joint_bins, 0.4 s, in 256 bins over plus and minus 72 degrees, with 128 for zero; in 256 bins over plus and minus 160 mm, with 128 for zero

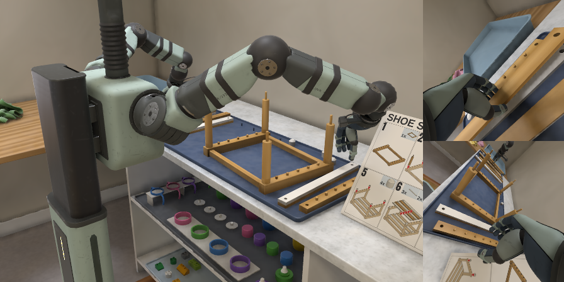R joints 149 43 -27 73 -46 -64 -69, 463 -452 176, 0 0 -100, 44 90 0, 42, tips 13 12 104, 18 66 106, 4 67 105, -10 67 102. L joints 123 34 22 80 69 -3 36, 517 487 63, 5 1 -100, 0 -100 -1, 25, tips 14 -20 104, 18 -58 105, 3 -58 105, -11 -57 102. Torso joints 676. Base. Camera -428 -1072 634, 55 75 -38, 80 -60 -2

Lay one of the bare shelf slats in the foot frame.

128 128 128 128 128 128 128 134 128 128 128 128 128 128 128 128 128 128 128 128 129 128 128 128 128 128 128 33 127 129 128 128 128 128 128 128 128 128 128 128 128 128 128 128
